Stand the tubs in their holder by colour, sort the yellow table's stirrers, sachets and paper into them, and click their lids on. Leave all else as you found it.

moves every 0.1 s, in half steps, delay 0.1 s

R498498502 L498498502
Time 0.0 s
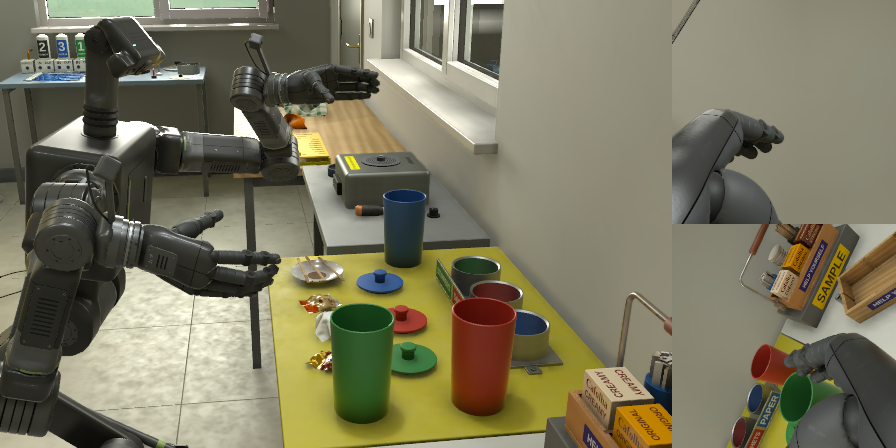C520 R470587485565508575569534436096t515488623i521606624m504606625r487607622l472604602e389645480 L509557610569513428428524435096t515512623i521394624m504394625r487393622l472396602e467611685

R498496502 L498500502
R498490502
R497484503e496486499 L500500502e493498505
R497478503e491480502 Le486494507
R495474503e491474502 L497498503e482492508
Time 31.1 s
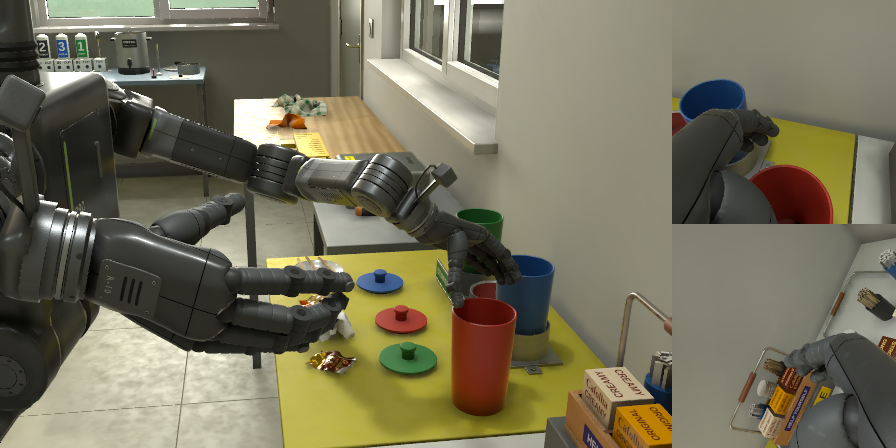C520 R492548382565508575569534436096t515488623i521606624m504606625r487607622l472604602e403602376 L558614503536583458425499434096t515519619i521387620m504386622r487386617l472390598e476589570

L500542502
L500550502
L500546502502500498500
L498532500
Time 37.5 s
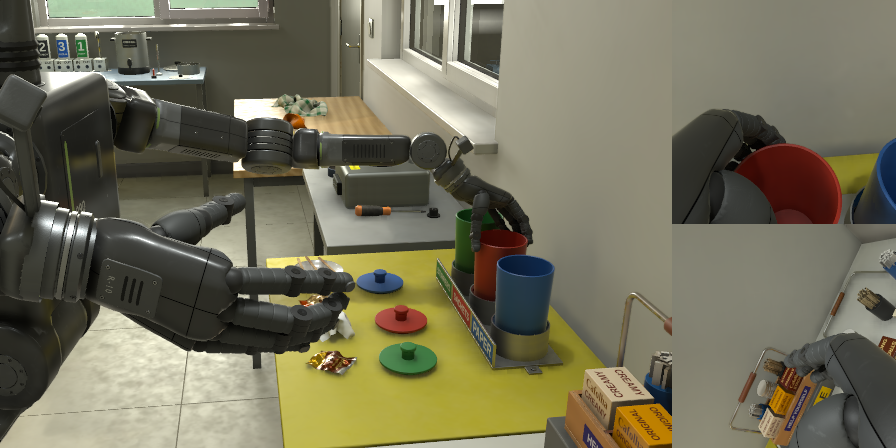C520 R492548382565508575569534436096t515488623i521606624m504606625r487607622l472604602e403602376 L579623575519584450407499464096t515511623i521401625m504399625r487403622l472408608e469582595

L478446506t500508496i500490498m500489497r500487498l500492496
L452434512t499510495i500487495m500488496r500484496l500489494
L422444520t500507496r500488496l500487493
L398464519t500502499l500489493
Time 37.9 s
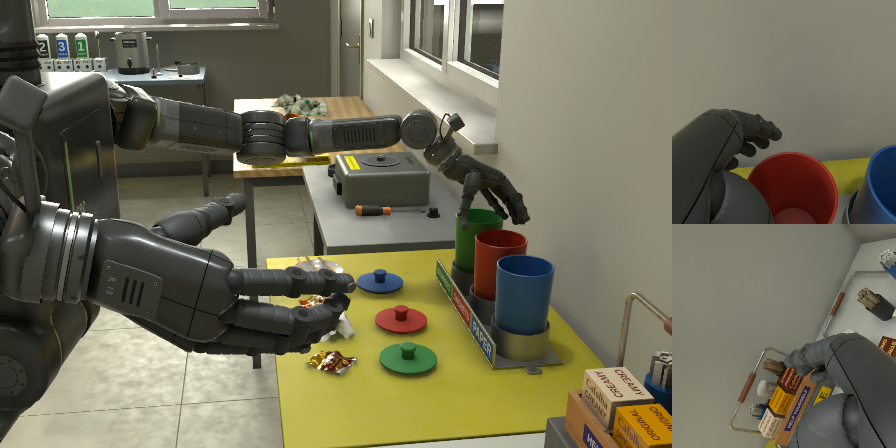C520 R492548382565508575569534437096t515488623i521606624m504606625r487607622l472604602e403602376 L573611577519584450407499463096t514520618i521389621m504388622r487388619l473401605e465580602

L385492511t501498501i500499499e408500589
L382514498l499496497
L387534484500500502500
L390546477
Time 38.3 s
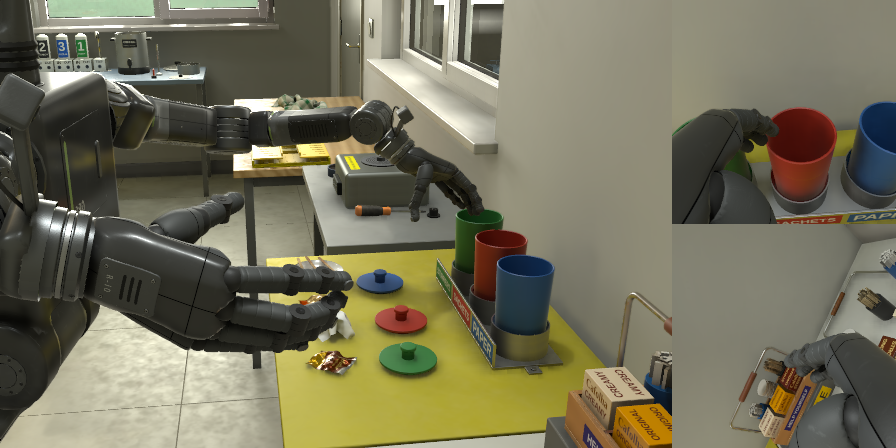C520 R492548382565508576569534437096t515488623i521606624m504606625r487607622l472604602e403602376 L550611578519584450407500463096t515519619i521387620m504386622r487386618l473394601e447580620

L396554472498500500500
L400558471498500500500
L403560467
L405562468500500500500t500501500
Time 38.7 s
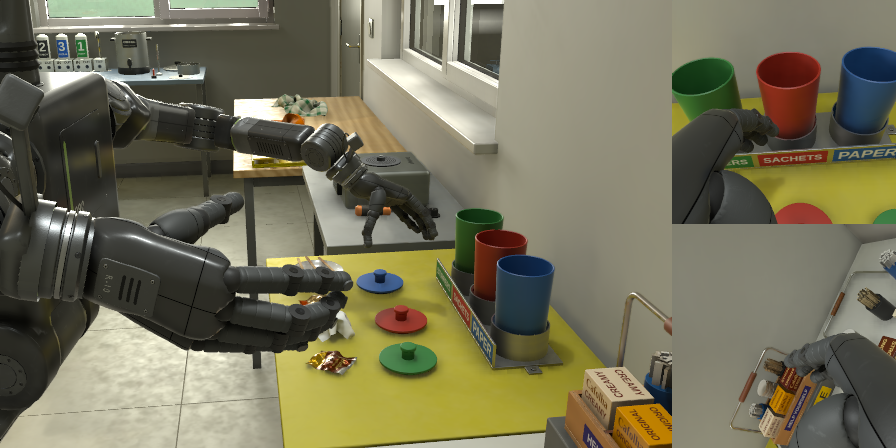C520 R492548382565508575569534437096t515488623i521606624m504606625r487607622l472604602e403602376 L529622572520584450407500462096t515519619i521387620m504386622r487386618l473394601e431580629

L405562466500498500500
L409560466
L418556470e467498509
L430548475
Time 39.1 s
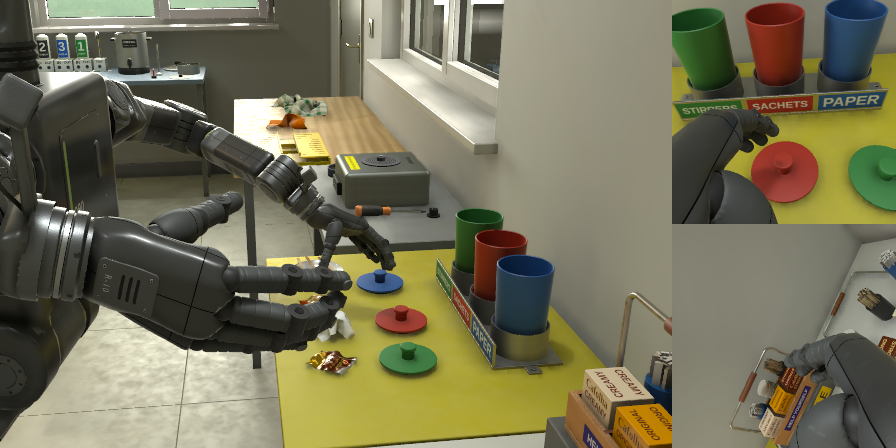C520 R492548382565508575569534436096t515488623i521606624m504606625r487607622l472604602e403602376 L509635565521584451408500461096t515520619i521387620m504386622r487386618l473394601e420581632

L447536481
L466524489
L485510495
hold
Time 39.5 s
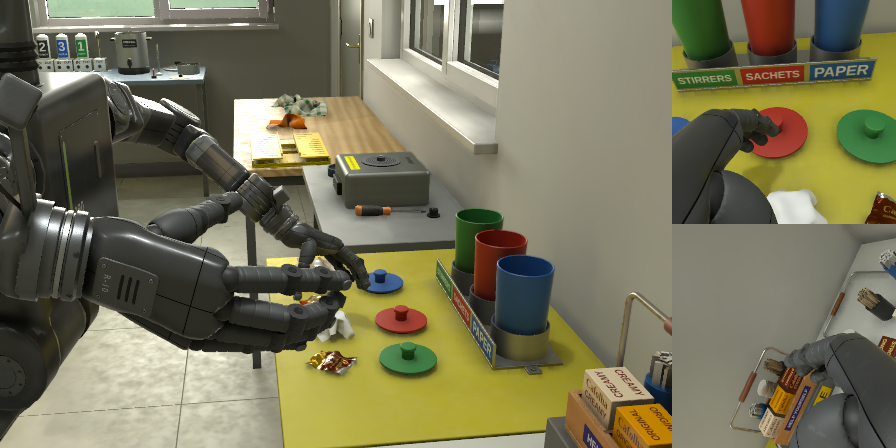C520 R492548382565508575569534436096t515488623i521606624m504606625r487607622l472604602e403602376 L499641561521584450408500461096t515520619i521387620m504386622r487386618l473394601e416581633

L502500500
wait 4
L504502501
hold
hold
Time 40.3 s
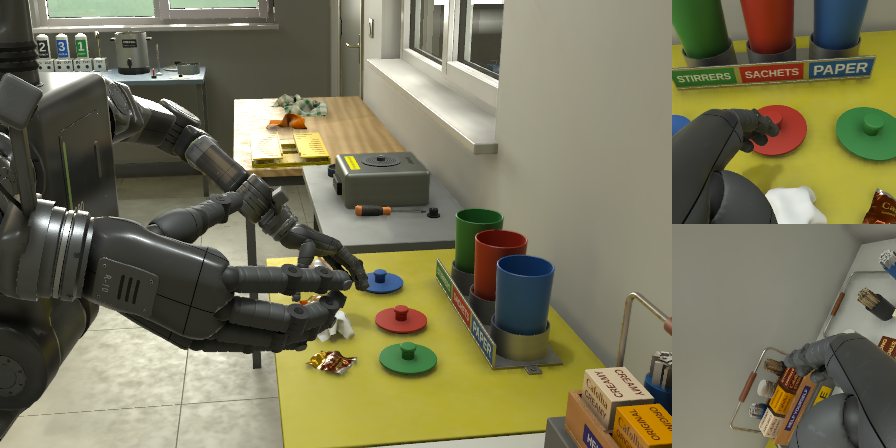C520 R492548382565508575569534436096t515488623i521606624m504606625r487607622l472604602e403602376 L499642561521584450408500461096t515520619i521387620m504386622r487386618l473394601e416582633

L502500500
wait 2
Lm500501500l500498499
Lt500498501i498502502m500517500r500508502l500499499
Lt500495503i496505503m500547491r500541499l501519507
Lt500493504i495507504m502560469r502568474l504553500
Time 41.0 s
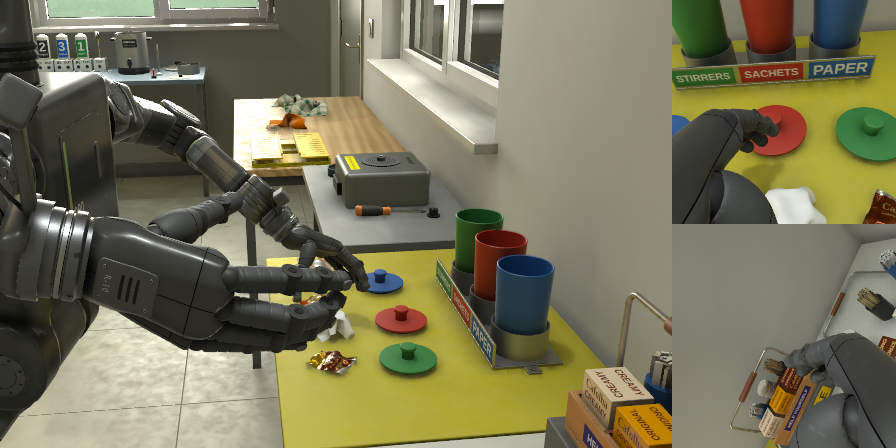C520 R492548382565508575569534436096t515488623i521606624m504606625r487607622l472604602e403602376 L499642561521584450408500461096t515520619i521387620m504391622r487388618l473393600e416582633

Lt500494503m502547456r503559455l506564472
Lm503522465r502529456l505543454
Lr501507476l502515464
Lm500502494l500501484
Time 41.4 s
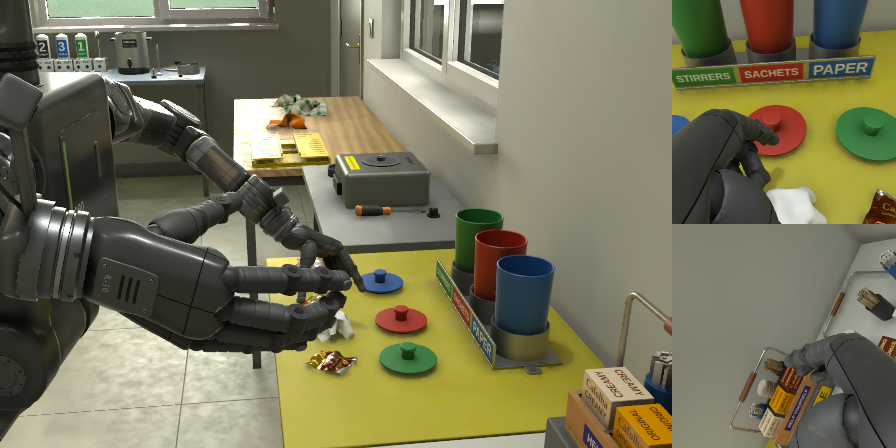C520 R492548382565508575569534436096t515488623i521606624m504606625r487607622l472604602e403602376 L499642561521584450408500461074t515513623i516394623m506454580r490459578l478461577e416582633

hold
Lr500500498l500499497
L502506500t499495501i499508502r500499496l501499498
L500516500
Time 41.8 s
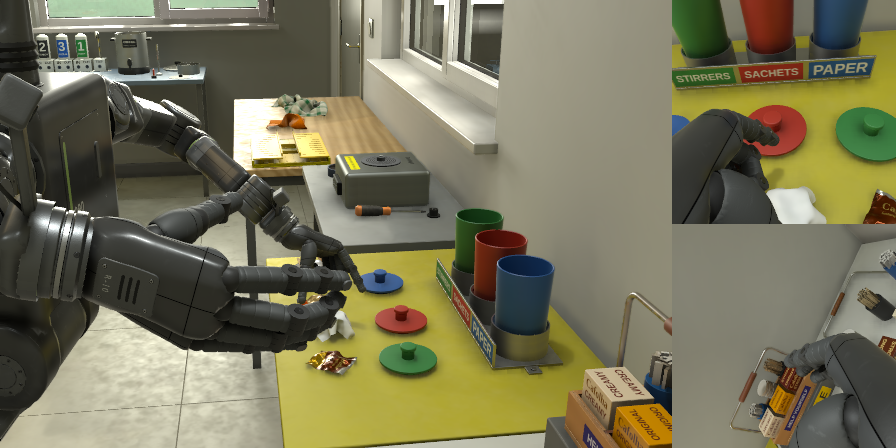C520 R492548382565508575569534436096t515488623i521606624m504606625r487607622l472604602e403602376 L499642561521584450408500461072t515512623i516394624m506456574r490461569l478462561e416582633

L500530502t500495501
L500546502t500496501i500503501
L500550500t500491502i500508502m500500499r500500498l500500499
L500546500t500497501i500502501m501500500r500500499l500500501
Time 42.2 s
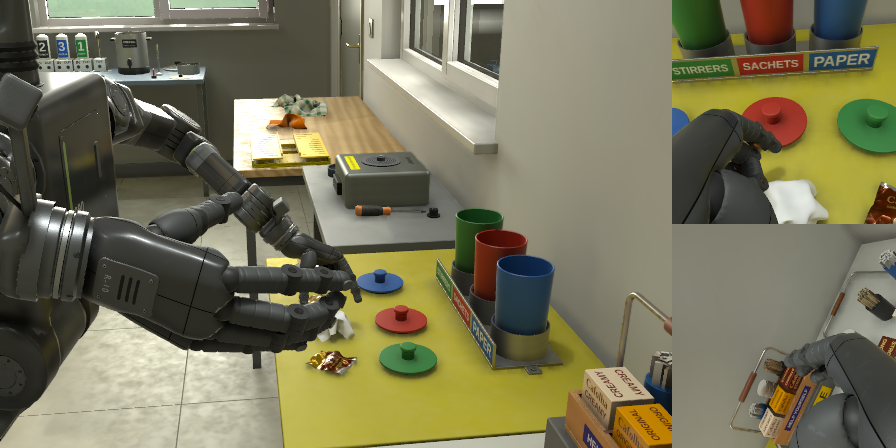C520 R492548382565508575569534436096t515488623i521606624m504606625r487607622l472604602e403602376 L499648561521584450408500461062t515506624i515402626m506456574r490460566l479461559e416585632

L502536500t500493501i500506501m500500499r500500499l500500499
L502526502t501488501i501511501m500500497r500500497l500500497
L502516500t501479501i501521501l501500497
Lt501482500i501518499m500500497r500500497l501499497
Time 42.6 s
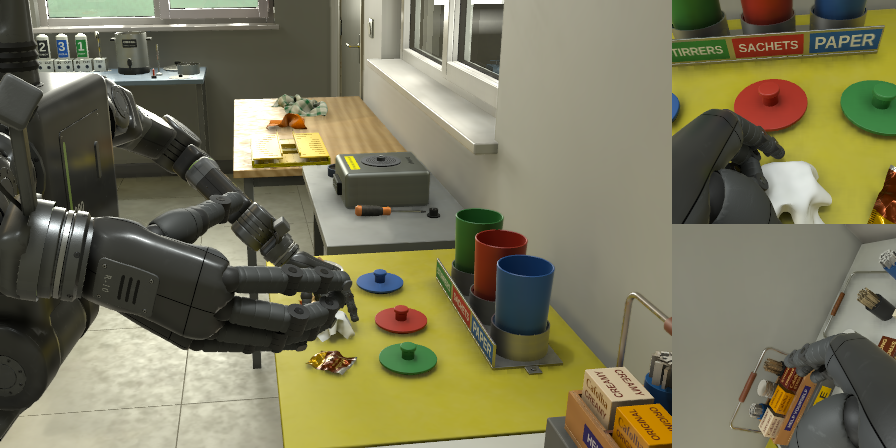C520 R492548382565508575569534436096t515488623i521606624m504606625r487607622l472604602e403602376 L499656561521584450408500461048t515497626i515411628m506456573r490460564l479461558e415590630

Lt500514498i500484498m500500503r500500502l500500502
Li499477498m500500502r500500502l500501503
Lm500500503r500500502
Lr500500502l500500502
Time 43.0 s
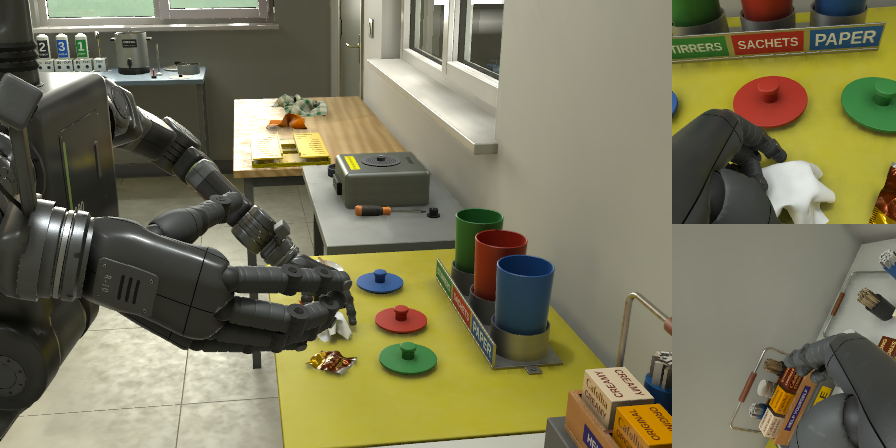C520 R492548382565508575569534436096t515488623i521606624m504606625r487607622l472604602e403602376 L499657561521584450408500461050t515497626i515408627m506456573r490460564l479461558e415590629

Lt500500499i500500499
Lt500493500i500507500
Lt500489500i500511500
Lt500488500i500511500
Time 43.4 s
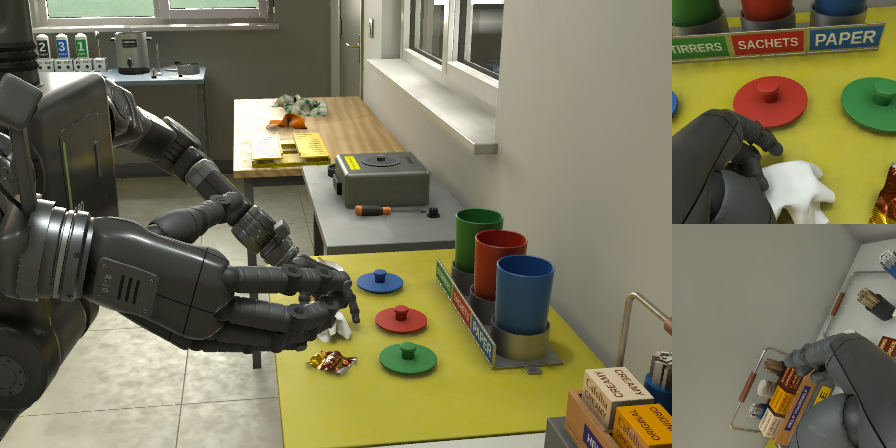C520 R492548382565508575569534436096t515488623i521606624m504606625r487607622l472604602e403602376 L499657561521584450408500461049t515497625i515410626m506456574r490460566l478461560e415590629

Lt500489500i500510500
Lt500490500i500510500
Lt500490500i500511500
Lt500491500i500512500
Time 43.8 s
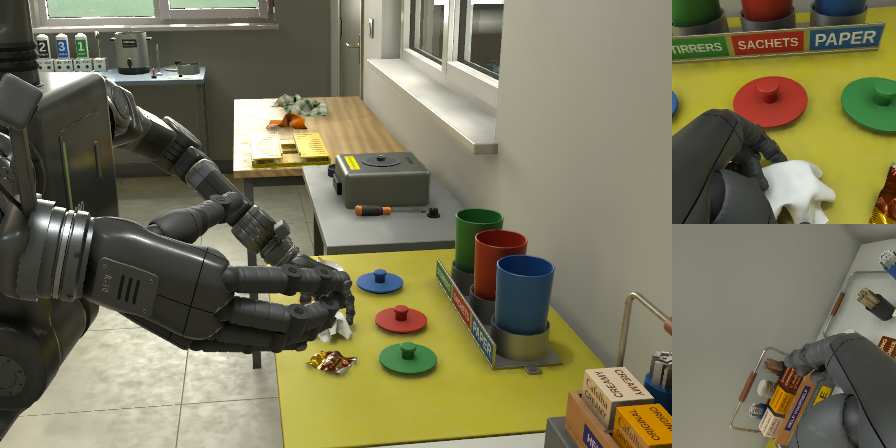C520 R492548382565508575569534436096t515488623i521606624m504606625r487607622l472604602e403602376 L499657561521584450408500461031t515485625i515421626m506456574r490460566l478461560e415590629

Lt499491500i500513500
Lt500491500i501514500
Lt500489500i501512500
Lt500488500
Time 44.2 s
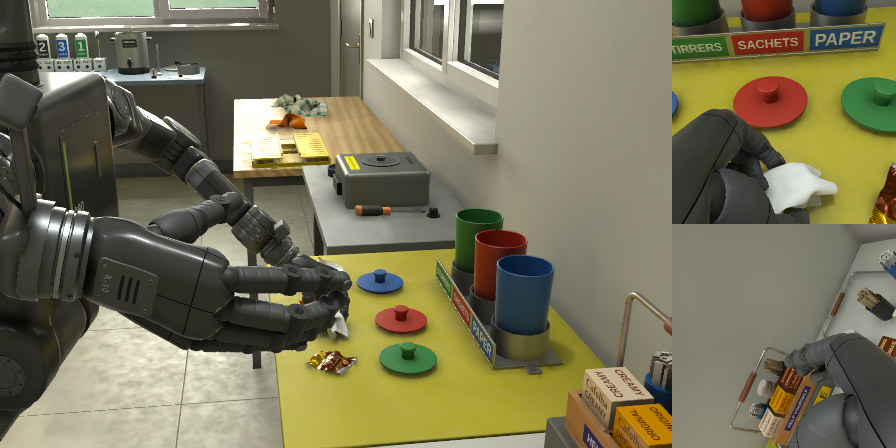C520 R492548382565508575569534436096t515488623i521606624m504606625r487607622l472604602e403602376 L499657561521584450408500461012t515474625i516437626m506456574r490460566l478461560e415590629

Lt500496499i500506498
Lt501490497i502514496m500500498r500499498l501500498
Lt501486494i503519493m500500497r500500497
L502494502t501486495m500500497r500500497l501500497
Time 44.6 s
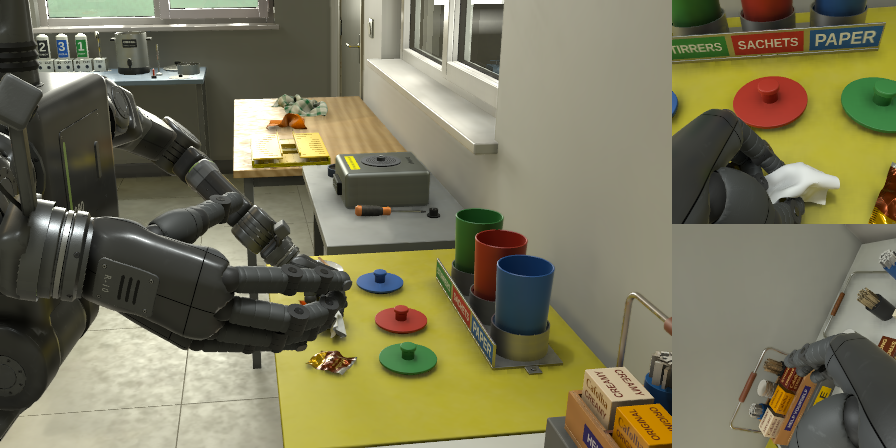C520 R492548382565508575569534436096t515488623i521606624m504606625r487607622l472604602e403602376 L499657561521584450408500461000t516464623i517449624m506456573r490460565l479461559e415590629

L502486502m500500497r500500497
L502474500t501488496i502511495m500500497r500500497l501500497
L500462500t501489497i502510496m500500497r500500497
L500442500t500491497i501509497m500500497r500500497l500500498
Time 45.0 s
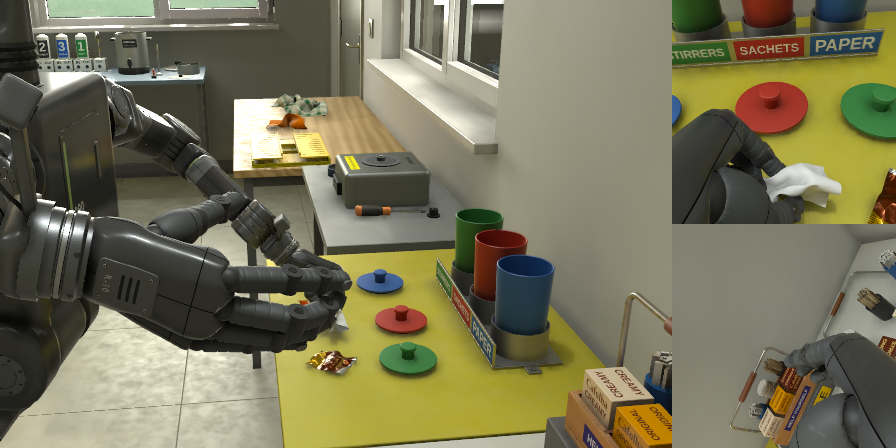C520 R492548382565508575569534436096t515488623i521606624m504606625r487607622l472604602e403602376 L499653561521584450408500461000t516464623i517450624m506456569r490460561l479461555e415589630

L502430502t500492498i501507498m500500497r500499497l500500498
L502440500t500494498i501506498m500500497l500499498
L502458500t500495499i501504499
L502480500t500497499i500502499m500499499r499498499l500499499
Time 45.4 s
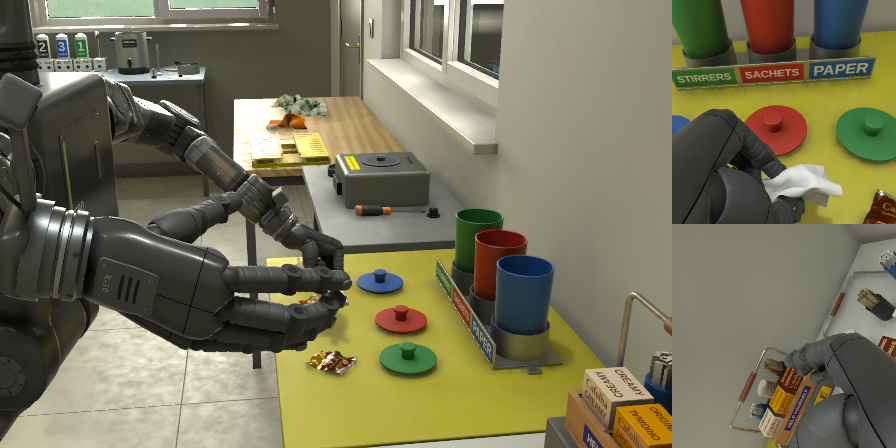C520 R492548382565508575569534436096t515488623i521606624m504606625r487607622l472604602e403602376 L499641561521584451408500461000t516465624i517450624m506456565r490459558l479460553e415582633

Lt500498500i500501500m500500501r499499501l500499501
Lm500500503r500500502l500500502
Lt500499500i500501500m500500504r500501503l500501503
Lm500500504r500501503
